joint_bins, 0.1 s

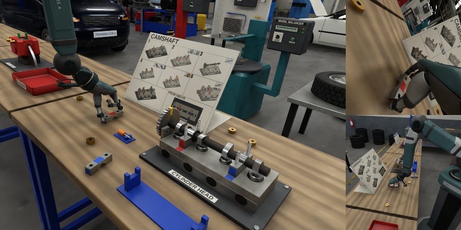R joints 67 56 121 -38 -31, 246 -449 868, -23 -25 -94, 74 -68 0, 51, tips 14 2 124, 15 91 125, 6 44 66. Torso joints 776. Base. Camera -563 -501 1279, 87 -18 -45, -17 -98 7

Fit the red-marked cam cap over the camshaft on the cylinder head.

128 127 129 128 127 94 129 133 128 129 123 128 128 128 128 128 128 128 128
